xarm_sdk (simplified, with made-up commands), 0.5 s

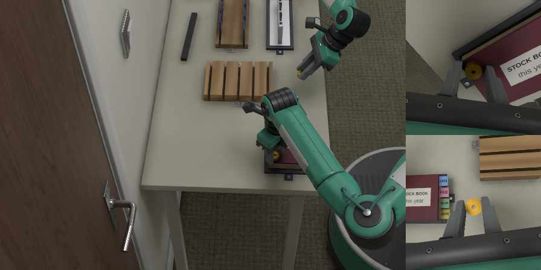R 455 -42 142, 57 7 -82, 13 -99 0, 23. L 532 193 53, 0 0 -100, -67 -74 0, 34. Base. Camera 606 1166 1345, 8 -62 -78, -100 -6 -5
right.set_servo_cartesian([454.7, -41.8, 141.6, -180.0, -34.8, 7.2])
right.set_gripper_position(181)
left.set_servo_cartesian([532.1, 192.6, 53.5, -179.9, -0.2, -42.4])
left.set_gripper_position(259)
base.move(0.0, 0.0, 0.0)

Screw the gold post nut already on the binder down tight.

right.set_servo_cartesian([454.7, -41.7, 142.1, -180.0, -34.8, 7.2])
right.set_gripper_position(113)
left.set_servo_cartesian([531.9, 192.2, 53.9, -180.1, 0.0, 20.7])
base.move(0.0, -0.1, 0.0)
